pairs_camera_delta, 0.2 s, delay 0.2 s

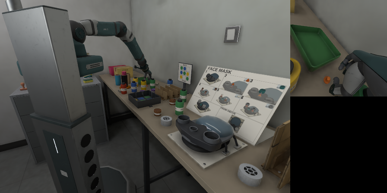R 22 -149 1419, -7 90 43, 65 -29 71, 14, tips 17 26 106, 18 67 108, 6 43 74. Base. Camera 420, -3 -93 -36

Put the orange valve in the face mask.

position x=-2 y=+32 z=+16 rotation rx=-0.1 ry=-0.1 rz=+0.1 grip=+1 thumb thumb_x=+1 thumb_y=+0 thumb_z=+0 index index_x=+0 index_y=+0 index_z=+0 middle middle_x=+0 middle_y=+0 middle_z=+0 | base forward=+0 left=+0 turn_left=+0.0
